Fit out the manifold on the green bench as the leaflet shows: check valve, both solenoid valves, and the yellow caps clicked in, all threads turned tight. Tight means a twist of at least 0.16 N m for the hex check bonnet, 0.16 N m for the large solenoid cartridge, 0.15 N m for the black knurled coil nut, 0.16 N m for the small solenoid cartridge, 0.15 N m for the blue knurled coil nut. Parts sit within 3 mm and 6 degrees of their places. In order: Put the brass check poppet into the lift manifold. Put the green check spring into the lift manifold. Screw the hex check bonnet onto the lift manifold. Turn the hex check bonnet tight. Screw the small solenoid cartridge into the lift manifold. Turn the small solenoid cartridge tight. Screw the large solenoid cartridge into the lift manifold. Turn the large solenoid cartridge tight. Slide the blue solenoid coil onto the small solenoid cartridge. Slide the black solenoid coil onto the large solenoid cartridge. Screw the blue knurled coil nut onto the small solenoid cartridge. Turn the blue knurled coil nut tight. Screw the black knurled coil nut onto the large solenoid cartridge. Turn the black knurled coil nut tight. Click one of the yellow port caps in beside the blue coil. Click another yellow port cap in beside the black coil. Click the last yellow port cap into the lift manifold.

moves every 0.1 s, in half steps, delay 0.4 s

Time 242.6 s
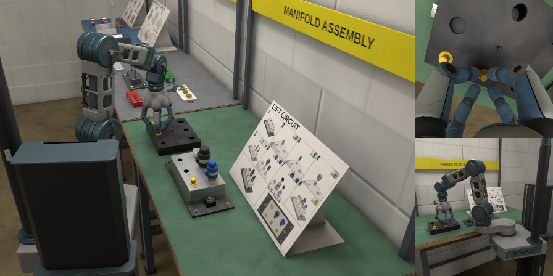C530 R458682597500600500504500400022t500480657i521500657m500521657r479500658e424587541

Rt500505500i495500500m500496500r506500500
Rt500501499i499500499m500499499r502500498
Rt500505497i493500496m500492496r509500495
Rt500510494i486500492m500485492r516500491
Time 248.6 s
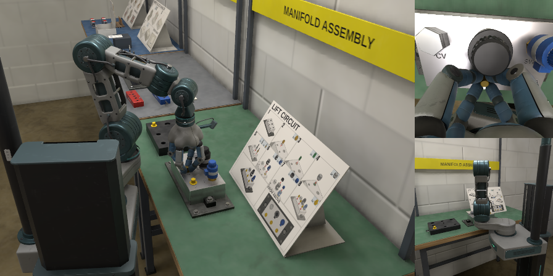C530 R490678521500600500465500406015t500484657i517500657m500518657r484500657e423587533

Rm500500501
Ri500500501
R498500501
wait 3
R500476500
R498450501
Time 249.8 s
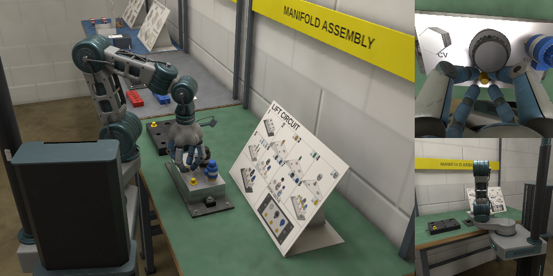C530 R490675521500600500465500407027t500477657i522500658m500523658r477500658e422587533

R467496582501488502500
R460514602500486500500
R454524612500484500500
R452524613500482500500
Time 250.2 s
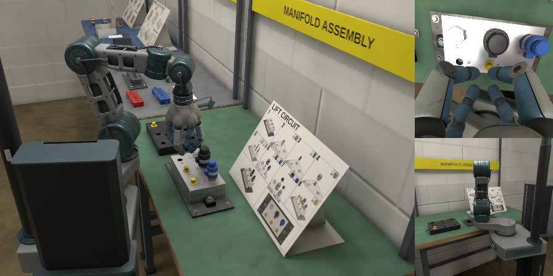C530 R488660525500600500470500405027t500477657i522500658m500523658r477500658e417589533

R452524613503480501500
R453524614503480501500
R453526614503480501500
R453526614502480499500
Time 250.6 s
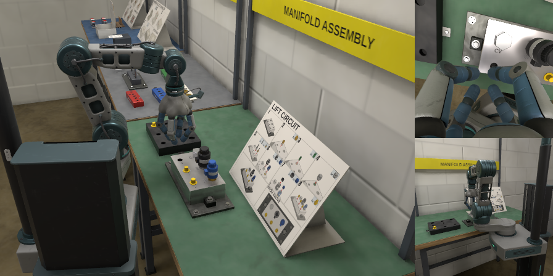C530 R479663546500600499480499402027t500477657i522500658m500523658r477500658e411588528

R456524615502480499500
R456524615503482501500
R453526614503482501500
R453526614503484501500
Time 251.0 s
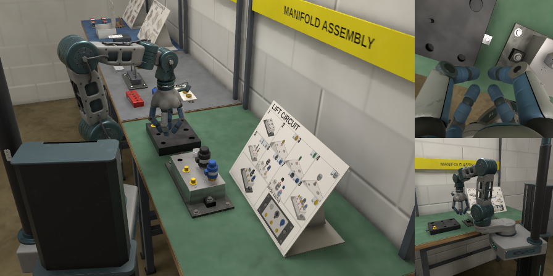C530 R470668570500600499494499400027t500477657i522500658m500523658r477500658e413586527

R455524609503484501500
R462522601503486501500
R470518578
R480512554504496500500
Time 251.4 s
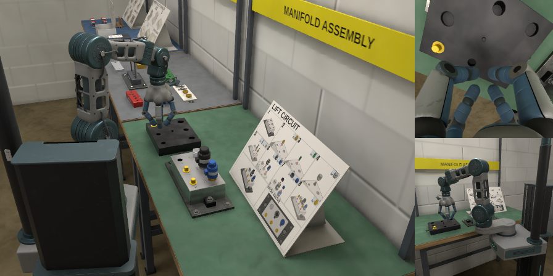C530 R460673593500600499507499400027t500477657i522500658m500523658r477500658e420586536

R490506528
R499502510502498499500
hold
R500500500
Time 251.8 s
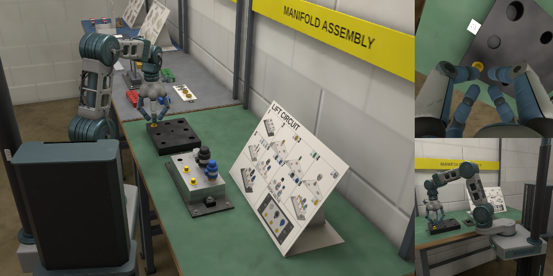C530 R452678612500600499515499401027t500477657i522500658m500523658r477500658e423589550

hold
R500508500
R502526499
R501536497t500504501i494500500m500494500r505500500
R501534497
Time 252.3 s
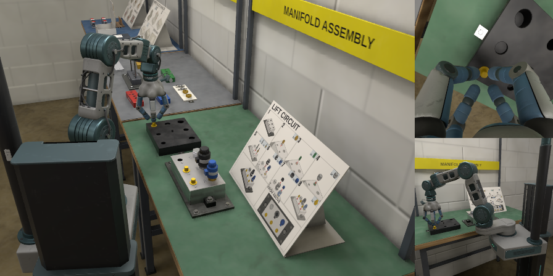C530 R451678615500600500516500401027t500477657i522500658m500523658r477500658e423590552

R500522500t500505500i494500500m500494500r505500500
R500510500t500506500i494500500m500494500r505500500
Rt500506500i494500500m500494500r505500500
Rt500506500i494500500m500494500r505500500
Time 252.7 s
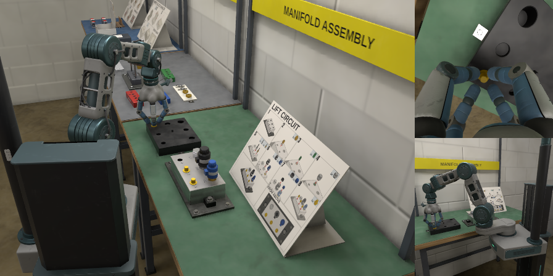C530 R452683614500600500516500401023t500479658i520500658m500520658r479500658e424591553

Rt500503499i495500498m500496498r504500498
Rt500507495i489500493m500489493r511500494
Rt500511493i482500489m500482489r517500490
R500498500t500512493i481500488m500481488r519500489
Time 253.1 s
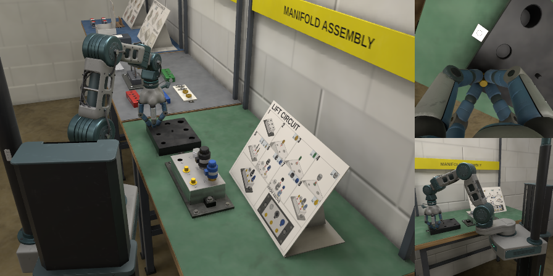C530 R452685614500600500516500401011t500485658i514500659m500515659r484500658e424591554

R500480500i482500489m500482489r518500490
R501462497
R507458480500502500500m500482490
R518464458500504500500
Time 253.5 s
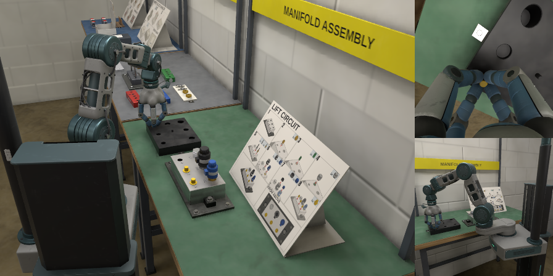C530 R452685614500600500516500401009t500486657i513500658m500513658r485500657e424591554

R531472428500508500500
R540476407500510500500
R544482394498512501500
R545486391498512501500
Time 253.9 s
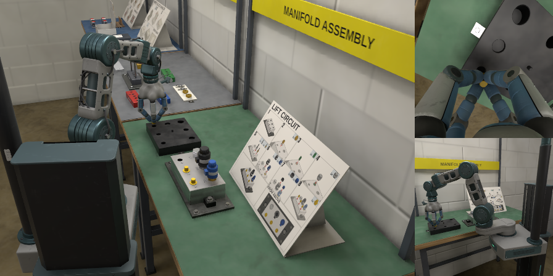C530 R452678612500600500515500401008t500486657i513500657m500513657r486500657e423590551

R547488390498514501500
R546488388498516501500
R548490387498516501500
R548492387497514499500
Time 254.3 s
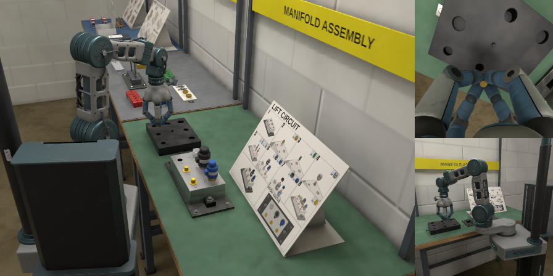C530 R461674592500600501508501400008t500486657i513500657m500513657r486500657e420586538

R548494387497514499500
R547496390498514501500
R545498395498512501500
R540500403497510499500
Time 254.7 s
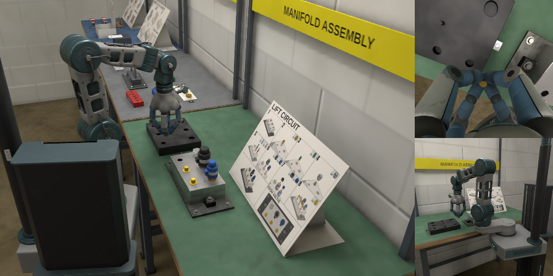C530 R470672569500600501497501400008t500486657i513500657m500513657r486500657e415586528

R529504425497508499500
R521508450
R512508475
R504504491
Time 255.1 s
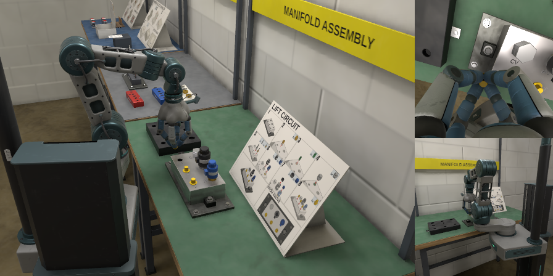C530 R480671546500600501488501401008t500486657i513500657m500513657r486500657e412587527

hold
hold
hold
R501510502
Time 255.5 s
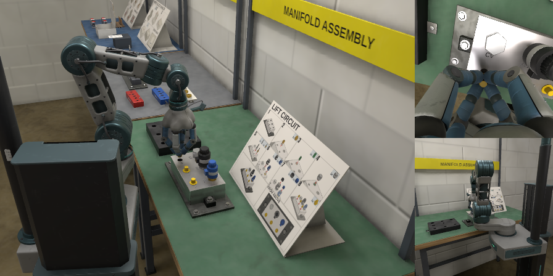C530 R483672537500600501485501401008t500486657i513500657m500513657r486500657e414588530

R501520502
R503524501
R503522501
R500520500
R500518500
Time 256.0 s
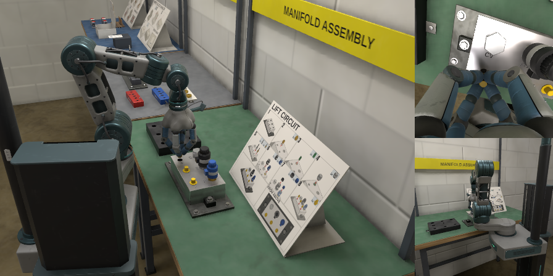C530 R483673537500600500485500401008t500486657i513500657m500513657r486500657e414588530

R500512500
hold
hold
R501504502
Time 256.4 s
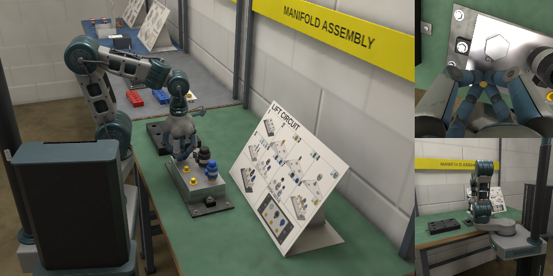C530 R484678537500600500485500401008t500486657i513500657m500513657r486500657e416587530

R501500502
R501496502
R501494502
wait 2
R501496502
R501498502t500508496i487500493m500486492r514500492
Rt500503499i495500498m500495498r505500498
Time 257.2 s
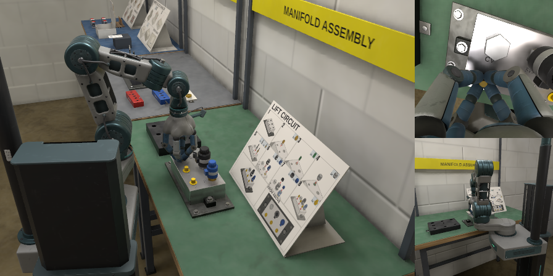C530 R484678537500600500485500401008t500486657i513500657m500514657r486500657e416587530

Rt500499500i501500500m500501500r499500500
Rt500497500i503500500m500503500r497500500
Rt500495500i505500500m500505500r495500500
R500500500t500492499i509500499m500508499r492500499
Rt500494500i507500500r495500500
Rt500497500m500504500
Rm500501500
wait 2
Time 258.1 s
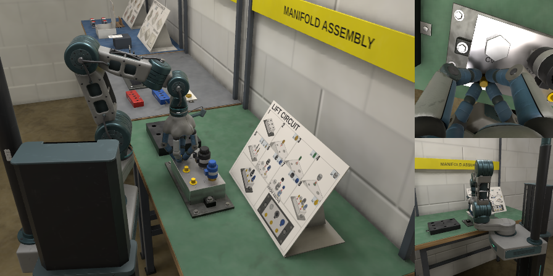C530 R484678538500600500485500401020t500481657i518500658m500519658r480500658e416587530

R500480500
R499458503t500494500i506500500m500506500r494500500
R492436511t500482500i518500500m500518500r482500500
R486422524t500479500i521500500m500521500r479500500
R481416531
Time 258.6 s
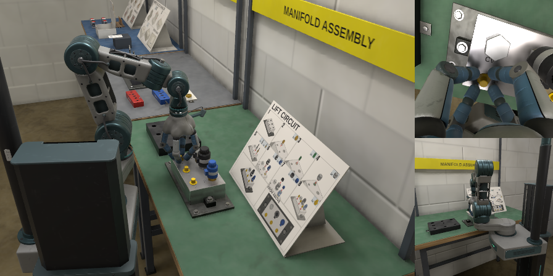C530 R484678537500600500485500401027t500478657i522500658m500523657r477500658e416587530

R479420532
R483438527
R488458520
R494480510
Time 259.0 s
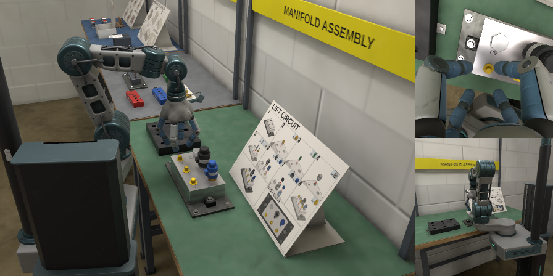C530 R482663541501600500485500401061t500460657i539500658m500539658r461500658e411588529

hold
R500500500
hold
hold
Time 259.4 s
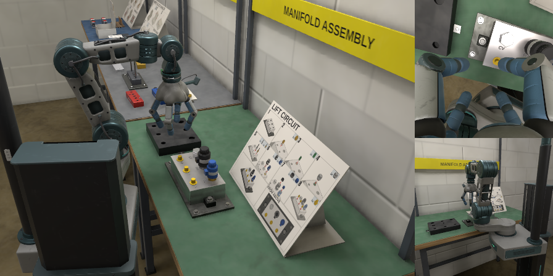C530 R478652546501600500485500401070t500456657i544500658m500545657r456500658e408589527

hold
hold
hold
hold
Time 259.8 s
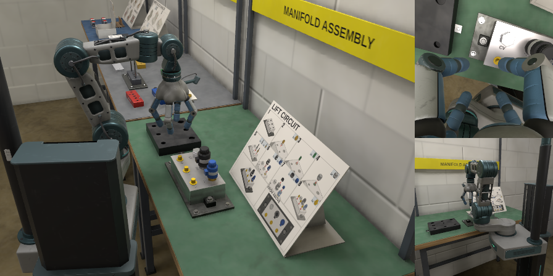C530 R478651546500600500485500401070t500456657i544500658m500545657r456500658e409589527

hold
hold
hold
hold
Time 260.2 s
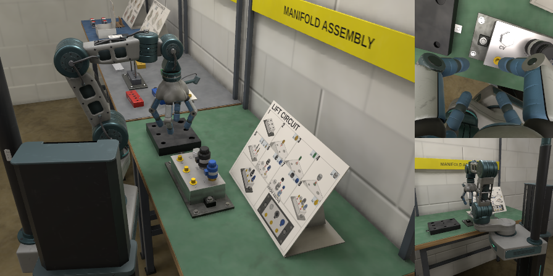C530 R478651546500600500485500401070t500456657i544500658m500545657r456500658e409589527

done
